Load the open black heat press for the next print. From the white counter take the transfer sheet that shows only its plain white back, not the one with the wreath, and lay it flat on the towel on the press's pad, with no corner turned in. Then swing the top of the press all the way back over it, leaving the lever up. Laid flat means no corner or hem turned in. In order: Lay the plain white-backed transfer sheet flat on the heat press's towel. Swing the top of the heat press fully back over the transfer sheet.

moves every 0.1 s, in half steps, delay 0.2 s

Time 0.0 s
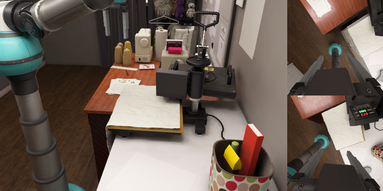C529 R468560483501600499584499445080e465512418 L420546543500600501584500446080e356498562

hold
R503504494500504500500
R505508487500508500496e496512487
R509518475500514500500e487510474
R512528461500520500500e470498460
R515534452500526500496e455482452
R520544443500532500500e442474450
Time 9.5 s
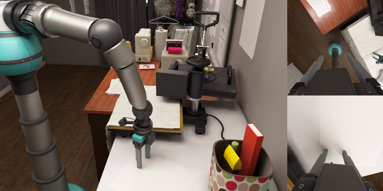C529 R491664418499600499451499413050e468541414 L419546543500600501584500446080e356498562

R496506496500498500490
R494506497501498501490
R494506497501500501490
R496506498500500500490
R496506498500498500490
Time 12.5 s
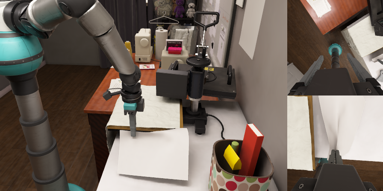C529 R482634421500600500488500401002e454515403 L420546543500600501584500446080e356498562

R485500572
R482500583500500503500e520522509
R482500589500500503500e520532506
R485500592500500503500e528536518
R489502590501500504500e532542525
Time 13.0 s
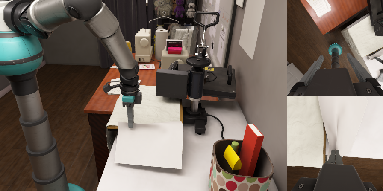C529 R480634434499600500488500401002e457518405 L420546543500600501584500446080e356498562

R492506587e530550523
R498506588501500501500e533552532
R499506583e533552538
R501508582500500503500
R503508582
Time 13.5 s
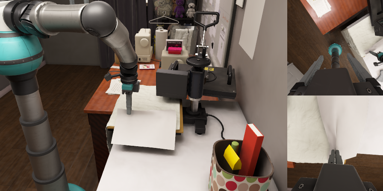C529 R477634462497600501488500401002e466530412 L420546543500600501584500446080e356498562

R503508579
R505508575
R506508574
R508508572
R509510571
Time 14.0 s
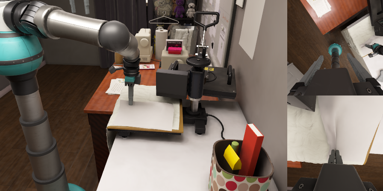C529 R478637484496600500488500401002e473545424 L420546543500600501584500446080e356498562

R510514563500500497500
R507518551500500494500
R505518534500500494500
R502518520
R501510510500500497500
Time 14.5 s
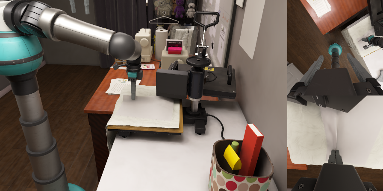C529 R480640501498600500488500401002e476556438 L420546543500600501584500446080e356498562

hold
R500500500
hold
hold
hold
R500500500500500500530
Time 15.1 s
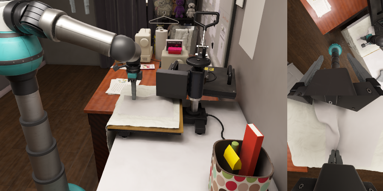C529 R481642504500600500488500401002e476558441 L420546543500600501584500446080e356498562

hold
hold
hold
hold
hold
R500494500500500500508
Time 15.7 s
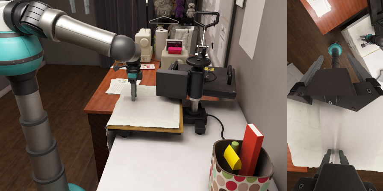C529 R481642504500600500488500401028e476558441 L420547543500600501584500446080e356498562

R500482500
R500466503503506500513
R503452509506516500500
R510446513506524500500
R514444517508530500500
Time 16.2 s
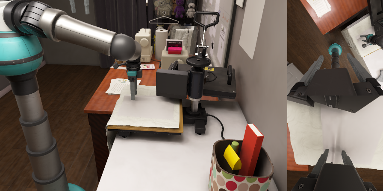C529 R481638505500600501487501401046e476556440 L420547543500600501584500446080e356498562

R518448522510532499500
R522450526510534499500
R528454529508534500500e505484509
R534456533510534502500
R536460538511534500500
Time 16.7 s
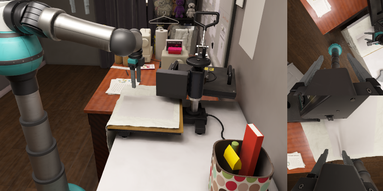C529 R485624510502600509460509409046e477552438 L420546543500600501584500446080e356498562

R537466536510534499500
R541468538510534499500
R543470539510534499500
R544474541510534499500
R547478541510534499500
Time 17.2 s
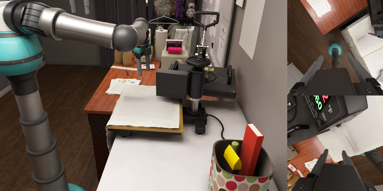C529 R495613520507598517432517428046e478550443 L420546543500600501584500446080e356498562

R548480540510534499500
R548484540510534499500
R548488540510532499500
R548492540510532499500
R549494537511534497500
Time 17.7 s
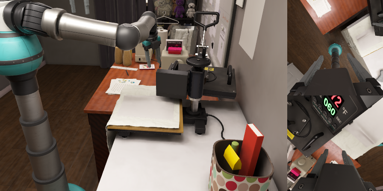C529 R507607530513597522415523453046e479551452 L420546543500600501584500446080e356498562

R546498534511534497500
R544502530510534499500
R543506528510534499500
R540510525510534499500
R538512522510534499500
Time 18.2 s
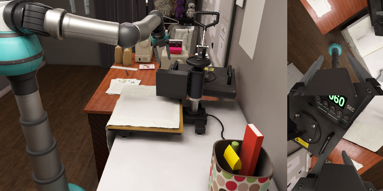C529 R520606540522594526405527484046e478553463 L420546543500600501584500446080e356498562

R533514518510534499500
R528516512510530499500
R522516506507524499500
R514516503504516499500
R510510502
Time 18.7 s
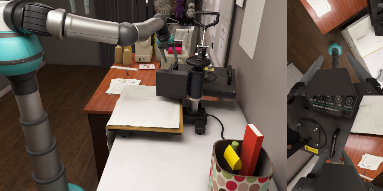C529 R531609546532591526406527520046e476555472 L420546543500600501584500446080e356498562

hold
R500500500500500500500
hold
hold
R504512502
R508522506500500500495
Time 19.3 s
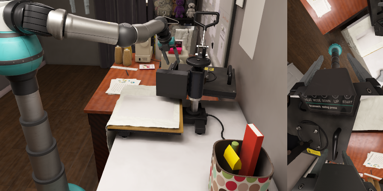C529 R533611547534590526408527528046e476555474 L420546543500600501584500446080e356498562

R512532510
R514538512500500500497
R512534510
R510524507501500499500
R506512503
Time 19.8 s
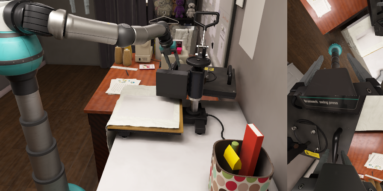C529 R535618548534590526408527527039e473557480 L420547543500600501584500446080e356498562

hold
hold
R500500500500500500462
hold
hold
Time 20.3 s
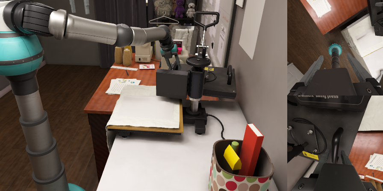C529 R536621549535590526408527527039e472558483 L420546543500600501584500446080e356498562

hold
hold
hold
hold
hold
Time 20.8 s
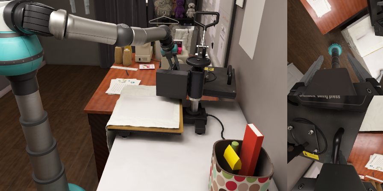C529 R537621549535590526408528527019e472558483 L420547543500600501584500446080e356498562

R489500500500498500500
R476500495500492500500
R454498486500482500500
R436498478500472500500
R424498470499466501500
R422496464499464501500
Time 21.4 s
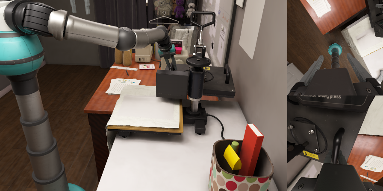C529 R531621548532590530406528517019e474559475 L420547543500600501584500446080e356498562

R423496457500464500500
R428496453500464500500
R432496449500466500500
R436494445500466500500
R441494440500466500500
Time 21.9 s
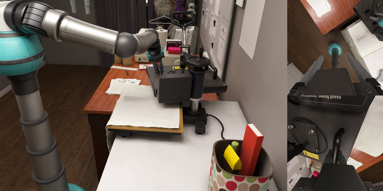C529 R512622537520590539405528484019e477559452 L420547543500600501584500446080e356498562

R447494438500466500500
R451494434500466500500
R455494429500466500500
R462494425500464500500
R467494424500464500500
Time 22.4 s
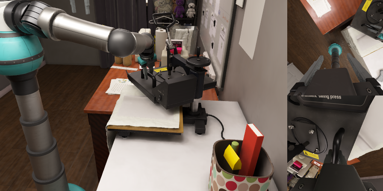C529 R499622522507590543415527455019e476551433 L420547543500600501584500446080e356498562

R474494420500466497500
R480494420500466497500
R485494418499466499500
R492494416499466499500
R499496415499464499500
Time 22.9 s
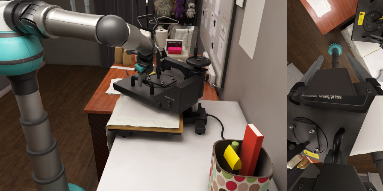C529 R490622500490590543437527427019e471539420 L420547543500600501584500446080e356498562

R505496412500464497500
R514496413500464497500
R518496414499464496500
R525496421499468496500
R527496430499470499500
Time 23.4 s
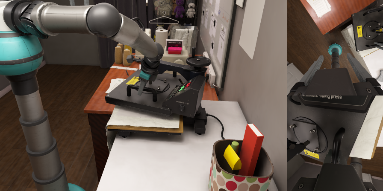C529 R489622479475590537466528410019e467530414 L420547543500600501584500446080e356498562

R526496446500478497500
R522496462499486496500
R518498475500490497500
R518498481500494497500
R513498490499498499500
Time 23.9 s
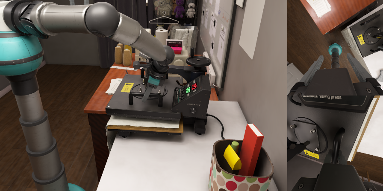C529 R493622465468590530487527405019e467530413 L420546543500600501584500446080e356498562

R510498499
hold
hold
R511498497501500499500
R513498493501498499500
hold
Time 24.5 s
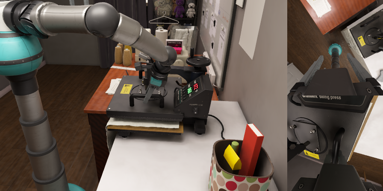C529 R494622463467590529490527404019e467530413 L420546543500600501584500446080e356498562

hold
hold
R507498496499500499523
R501498499500500500500
R501490499
R507476493500500500511
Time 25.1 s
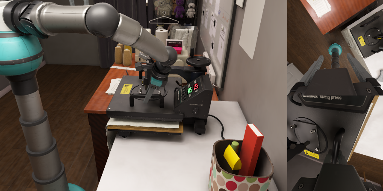C529 R494621462467590529491527404024e467530413 L420546543500600501584500446080e356498562

R516456488
R522440482500500500511
R525434477
R525434477500500500508
R519448485
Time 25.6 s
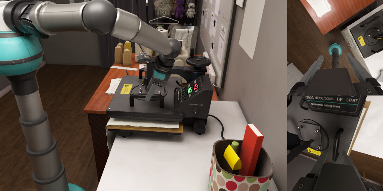C529 R497612460467590529491527404053e465527412 L420547543500600501584500446080e356498562

R512466489
R506484494
R501494499
hold
hold
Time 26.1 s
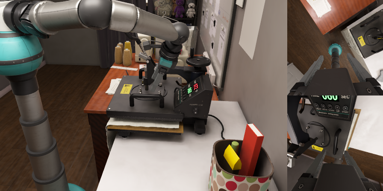C529 R501600456467590529490527404061e464524410 L420547543500600501584500446080e356498562

hold
hold
hold
hold
hold
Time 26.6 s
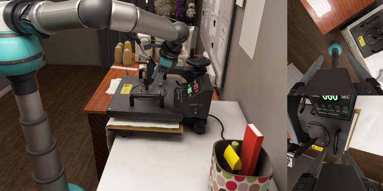C529 R501600456467590529490527404061e464524410 L420547543500600501584500446080e356498562

hold
hold
hold
hold
hold
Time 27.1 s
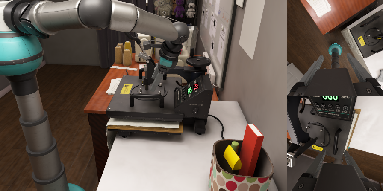C529 R501600456467590529490527404061e464524410 L420546543500600501584500446080e356498562

done
